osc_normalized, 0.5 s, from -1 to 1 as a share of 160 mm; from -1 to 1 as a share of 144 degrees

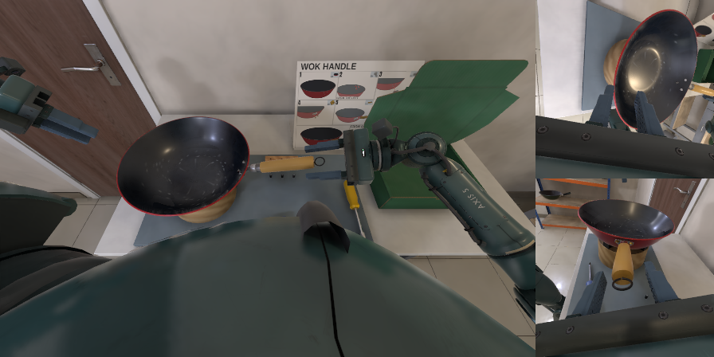R 398 -23 1023, -7 95 -32, 92 19 35, 55. L 331 471 1072, 26 -49 -83, 11 -84 53, 30. Base. Head 12 55. Camera 100 15 1365, 56 12 -82, 21 -98 0

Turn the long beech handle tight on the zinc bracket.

[0.015, -0.079, 0.503, -0.009, 0.114, -0.038, 0.01, -0.001, 0.004, 0.012, 0.000, 0.000, 0.000, 0.45, 0.000, 0.000, 0.000, 0.000, 0.000]
